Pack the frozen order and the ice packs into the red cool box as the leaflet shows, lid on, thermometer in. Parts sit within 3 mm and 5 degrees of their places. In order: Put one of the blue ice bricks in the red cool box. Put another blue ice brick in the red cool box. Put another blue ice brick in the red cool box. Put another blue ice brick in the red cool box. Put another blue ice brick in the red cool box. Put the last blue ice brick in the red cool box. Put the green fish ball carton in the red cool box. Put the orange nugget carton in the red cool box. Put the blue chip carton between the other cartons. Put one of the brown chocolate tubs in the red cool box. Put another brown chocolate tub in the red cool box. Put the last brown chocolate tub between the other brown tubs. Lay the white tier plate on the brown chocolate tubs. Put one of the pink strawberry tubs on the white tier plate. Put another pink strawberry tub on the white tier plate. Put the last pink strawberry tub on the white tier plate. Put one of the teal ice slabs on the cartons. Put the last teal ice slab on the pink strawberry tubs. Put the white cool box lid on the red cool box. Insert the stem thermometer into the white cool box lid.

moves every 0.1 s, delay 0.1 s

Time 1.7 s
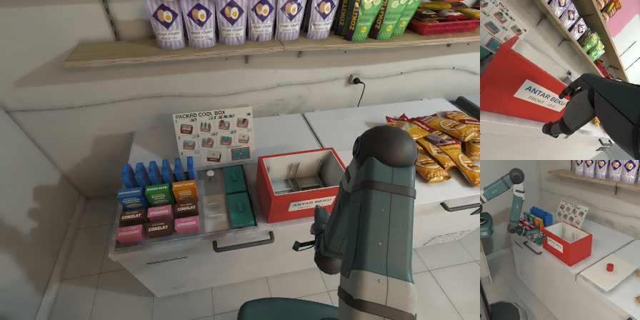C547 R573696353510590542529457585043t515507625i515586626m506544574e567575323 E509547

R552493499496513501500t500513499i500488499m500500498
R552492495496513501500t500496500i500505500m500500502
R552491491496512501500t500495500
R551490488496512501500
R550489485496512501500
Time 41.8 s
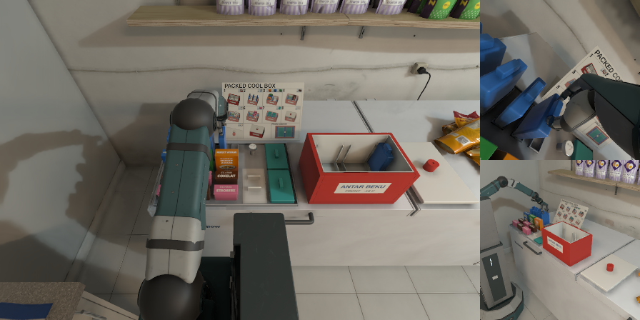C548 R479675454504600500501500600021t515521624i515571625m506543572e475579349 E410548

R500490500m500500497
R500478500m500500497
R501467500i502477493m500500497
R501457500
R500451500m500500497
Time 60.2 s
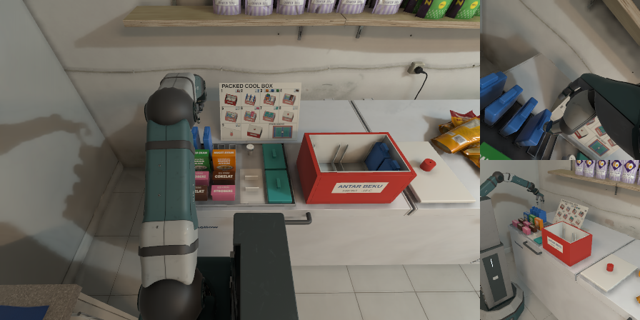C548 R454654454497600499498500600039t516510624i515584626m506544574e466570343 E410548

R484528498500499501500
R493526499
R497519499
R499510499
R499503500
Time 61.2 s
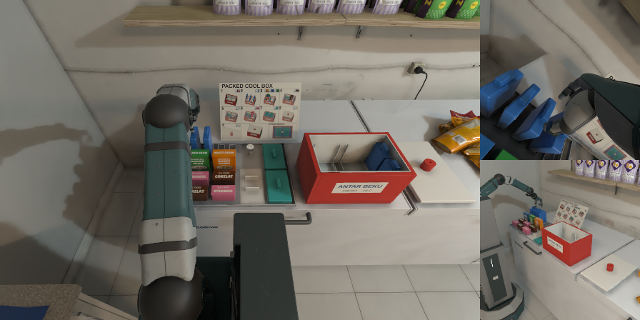C548 R448667453496600499496500600039t516510624i515584626m506544574e463575346 E410548

R531499501501502498500
R527500501501502498500
R520500500
R511500500
hold
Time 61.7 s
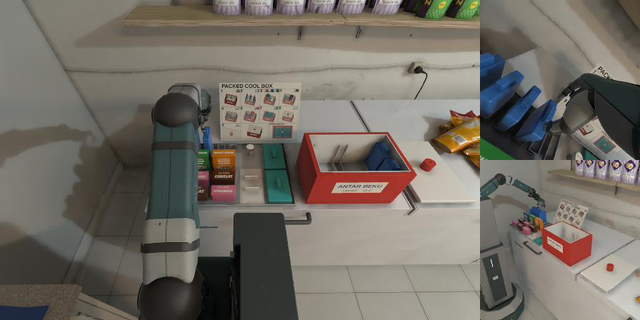C548 R461667453498600500499500600039t516510624i515584626m506544574e468574346 E410548

hold
hold
R501505500
R501510499
R500513500
R500514500
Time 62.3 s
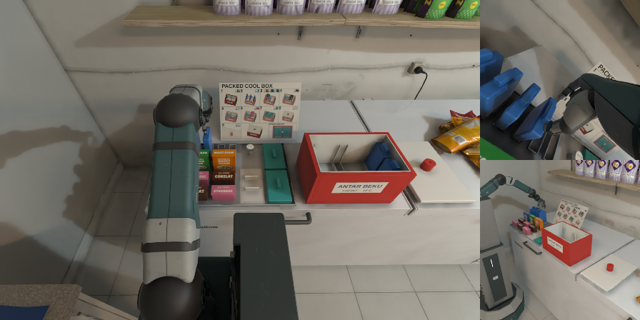C548 R461669453499600500499500600039t516510624i515584626m506544574e468575347 E410548

R500514500
R499511499500499500500
R499506500
hold
R500501499499500500500
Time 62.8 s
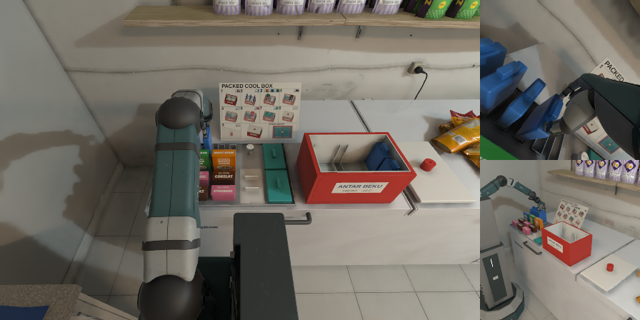C548 R461675453499600500499500600039t516510624i515583626m506544574e468578348 E410548

hold
R500501500
R500501500500500500500i499500499
hold
hold
hold
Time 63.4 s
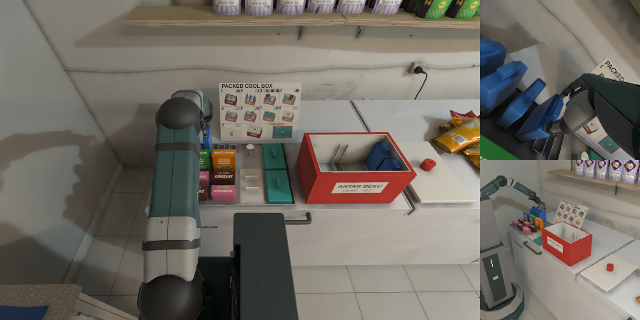C548 R461675453499600500499500600039t516510624i515584625m506544574e468578348 E410548

R500491500t499500500
R500482500
R497479500i501500501
R491483500500500501500
R478490500500501503500
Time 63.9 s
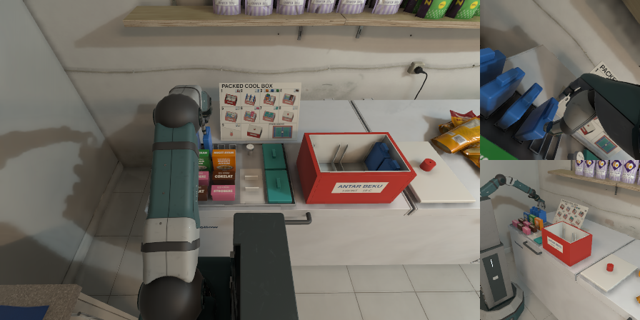C548 R460669453499600500498500600040t515510624i515584625m506544574e468575347 E410548

R468496499500501504500
R470499499500500504500
R478500499500500503500
R488500499
hold
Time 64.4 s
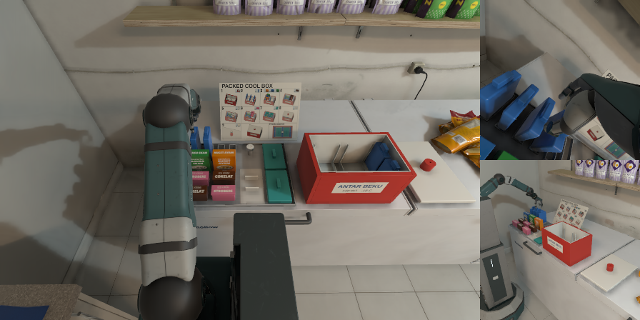C548 R447667453493600500499500600039t515510624i515584626m506544574e463574346 E410548

hold
R499500500
R498500500
R492500500500500501500
R485500500500500502500
R476500500500500503500
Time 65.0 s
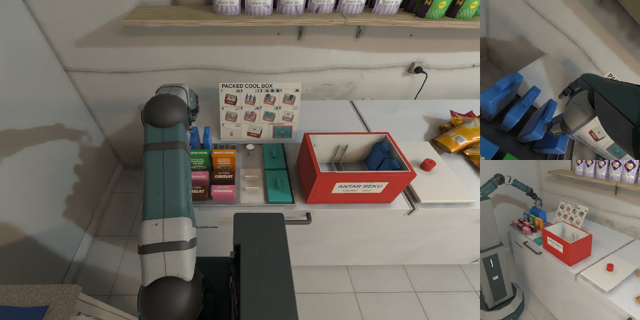C548 R445667453492600500499500600039t515510624i515584626m506544574e462575346 E410548

R470500500500500503500
R474500500500500503500
R482500500
R491500500500500501500
R496500500
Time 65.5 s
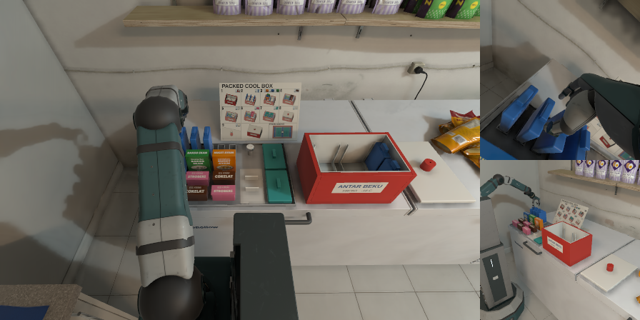C548 R433667453487599500499500600039t515510624i515584626m506544574e457576346 E410548

hold
R499499500
R500499500
R506500500
R514500500500500499500
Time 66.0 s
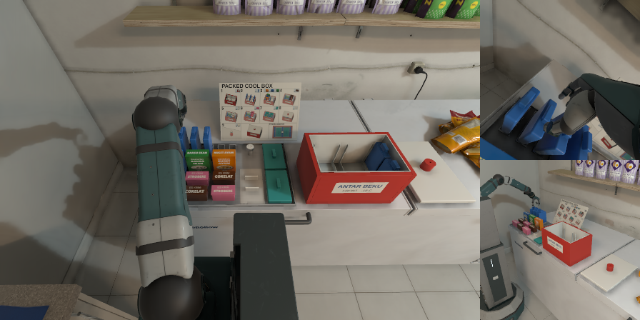C548 R432667453487599500499500600039t515510624i515584626m506544574e457577346 E410548

R523500500500500497500
R531500500500500496500
R535500500500500496500
R536500500500500496500
R536500500500500496500
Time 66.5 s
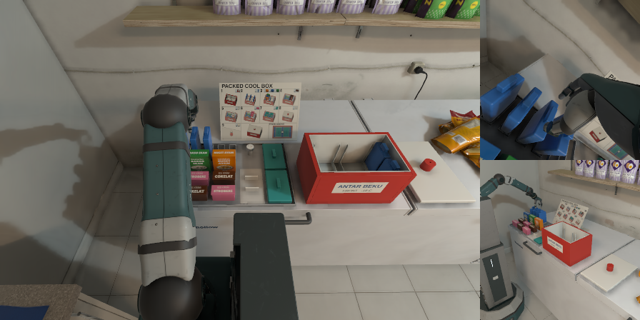C548 R447667453493600500499500600039t515510624i515584626m506544574e462575346 E410548

R534499500500500496500
R526499500500500497500
R518500500500500498500
R510501500
R505500500500500499500
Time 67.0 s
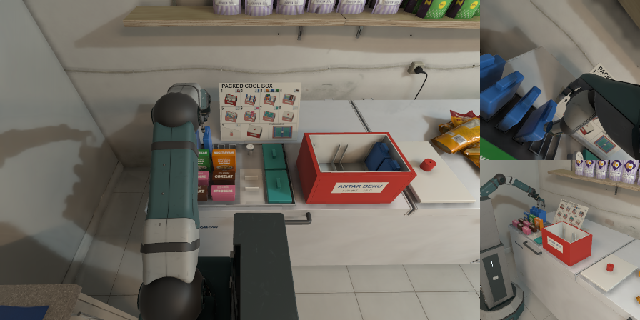C548 R460667453498600500500500600039t515510624i515584626m506544574e468574346 E410548

hold
R500500500
R498500500500500500500
R493500500500500501500
R485500500
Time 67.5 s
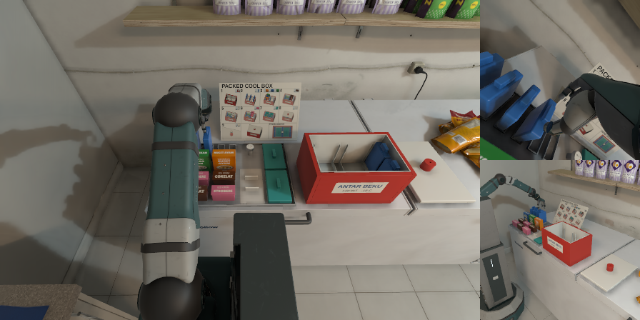C548 R460667453498600500499500600039t515510624i515584626m506544574e468574346 E410548

R476500500500500502500
R470500499500500503500
R473500499500500503500
R481499500500500502500
hold
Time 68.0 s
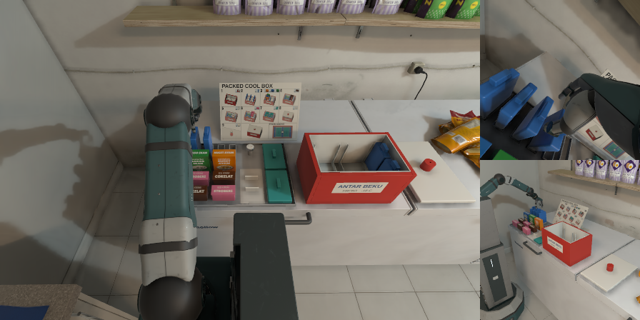C548 R448667453494600500499500600039t515510624i515584626m506544574e464575346 E410548

R496500500
hold
hold
R500504499
R500509498
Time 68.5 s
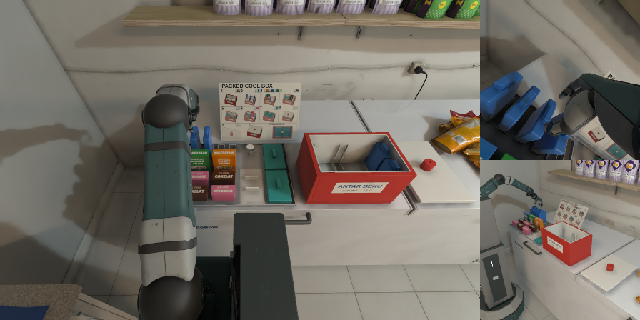C548 R446667453493600500499500600039t515510624i515584626m506544574e462575346 E410548

R500513498500501501500
R500514499
R500514500500500500500
R500512500
R500506500
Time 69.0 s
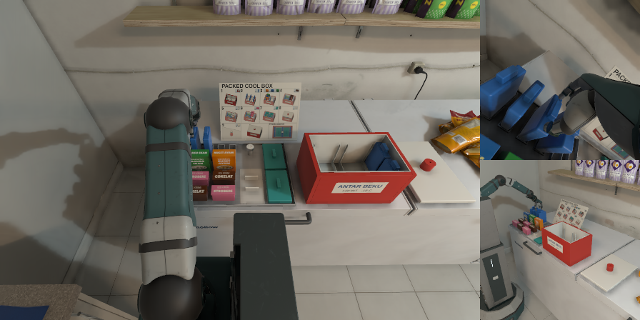C548 R446674453492600500499500600039t515510624i515584626m506544574e462578348 E410548

hold
hold
R501500500
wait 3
Rt501511500i500489500
R499500500
Rt500511500i500489500
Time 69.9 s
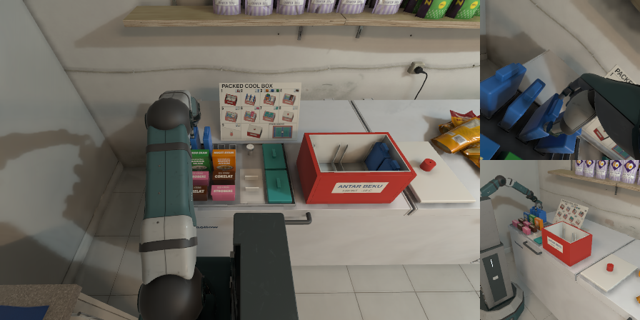C548 R446675453493600500499500600037t515512625i515582626m506544574e462579348 E410548

Rt500509500i500494500
Rt500508500
Rt501504499i501490498m500500499
Rt501512496i502481495m500500497
Rt502519494i503475492
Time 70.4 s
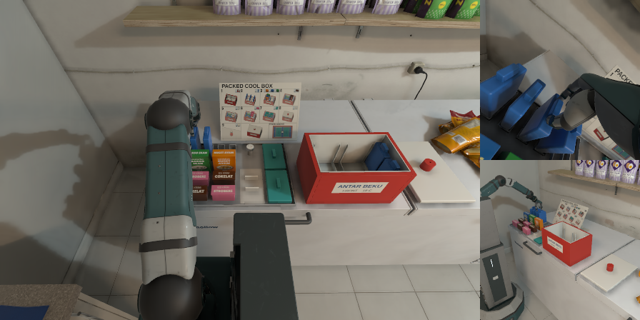C548 R446675453492600500499500600022t515522625i515573626m506544574e462578348 E410548

R500496499t502521494i503477493m500500497
R500489499t502523494i503476493m500500497
R500479500m500500497
R500470500m500500497
R500460500m500500497
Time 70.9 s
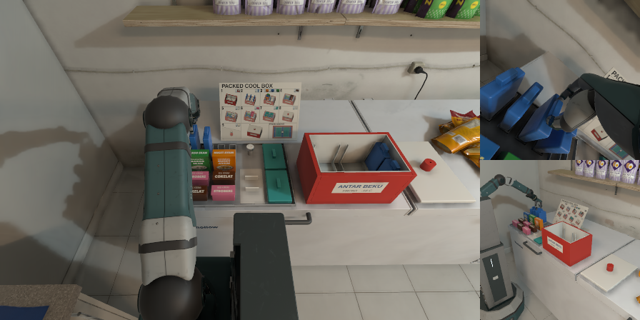C548 R446670453492600500499500600021t516521624i516570625m506544569e462576347 E410548

R500452500
R500448500t502524493m500500497
R501448500
R501450498m500500497
R501452494
